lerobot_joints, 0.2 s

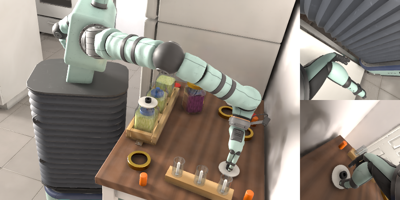R joints 103 72 -121 68 -120 99 -80, 529 -548 858, 0 0 -100, -44 -90 0, 27, tips 13 12 105, 13 67 106, 6 37 62. L joints -44 24 -6 97 96 -40 -96, 53 285 513, 0 0 -100, -65 76 0, 81, tips 13 10 103, 18 -89 104, 3 -89 105. Torso joints 181. Base. Camera 183 -1212 1521, 9 83 -55, 100 -5 8
{"right_j1.pos": 102.9, "right_j2.pos": 72.2, "right_j3.pos": -121.4, "right_j4.pos": 67.6, "right_j5.pos": -119.9, "right_j6.pos": 98.9, "right_j7.pos": -80.3, "right_grip.pos": 34, "right_thumb_x.pos": 12.6, "right_thumb_y.pos": 12.1, "right_thumb_z.pos": 104.7, "right_index_x.pos": 13.1, "right_index_y.pos": 67.3, "right_index_z.pos": 105.8, "right_middle_x.pos": 5.6, "right_middle_y.pos": 36.9, "right_middle_z.pos": 62.2, "left_j1.pos": -43.6, "left_j2.pos": 23.7, "left_j3.pos": -5.8, "left_j4.pos": 97.3, "left_j5.pos": 95.9, "left_j6.pos": -40.0, "left_j7.pos": -95.9, "left_grip.pos": 100, "left_thumb_x.pos": 12.7, "left_thumb_y.pos": 10.3, "left_thumb_z.pos": 103.3, "left_index_x.pos": 17.8, "left_index_y.pos": -89.0, "left_index_z.pos": 104.3, "left_middle_x.pos": 3.4, "left_middle_y.pos": -89.5, "left_middle_z.pos": 105.3, "t1.pos": 180.9, "forward.pos": 0.0, "left.pos": 0.0, "turn_left.pos": 0.0}

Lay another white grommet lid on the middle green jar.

{"right_j1.pos": 101.1, "right_j2.pos": 71.5, "right_j3.pos": -120.8, "right_j4.pos": 67.2, "right_j5.pos": -119.6, "right_j6.pos": 97.6, "right_j7.pos": -79.0, "right_grip.pos": 26, "right_thumb_x.pos": 12.6, "right_thumb_y.pos": 17.2, "right_thumb_z.pos": 104.6, "right_index_x.pos": 13.0, "right_index_y.pos": 63.0, "right_index_z.pos": 105.7, "right_middle_x.pos": 5.2, "right_middle_y.pos": 36.9, "right_middle_z.pos": 61.8, "left_j1.pos": -43.6, "left_j2.pos": 23.7, "left_j3.pos": -5.8, "left_j4.pos": 97.3, "left_j5.pos": 96.0, "left_j6.pos": -40.0, "left_j7.pos": -95.9, "left_grip.pos": 100, "left_thumb_x.pos": 12.7, "left_thumb_y.pos": 10.2, "left_thumb_z.pos": 103.3, "left_index_x.pos": 17.8, "left_index_y.pos": -89.0, "left_index_z.pos": 104.3, "left_middle_x.pos": 3.4, "left_middle_y.pos": -89.4, "left_middle_z.pos": 105.3, "t1.pos": 180.9, "forward.pos": 0.0, "left.pos": 0.2, "turn_left.pos": 0.0}
